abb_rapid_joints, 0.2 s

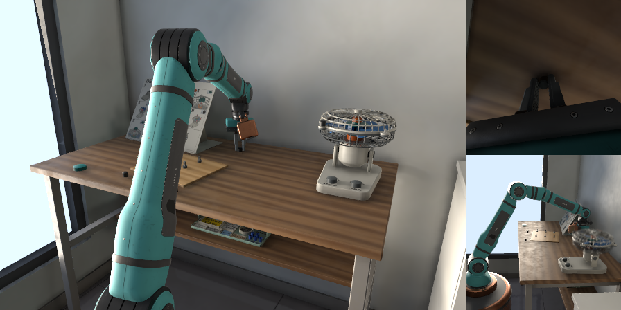R joints 9 24 88 0 68 156, 860 -124 16, 0 0 -100, 26 -97 0, 17. Base. Camera -497 -293 441, 94 14 -32, 14 -99 0
MoveAbsJ [8.8,23.7,88.2,-0.2,68.0,156.2], vmax, fine, tool0;
g_MoveTo 17.0;
Set_base [0.0,0.0,0.0];

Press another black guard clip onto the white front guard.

MoveAbsJ [8.9,23.0,86.6,-0.2,70.3,155.8], vmax, fine, tool0;
g_MoveTo 0.0;
Set_base [0.1,0.1,0.0];
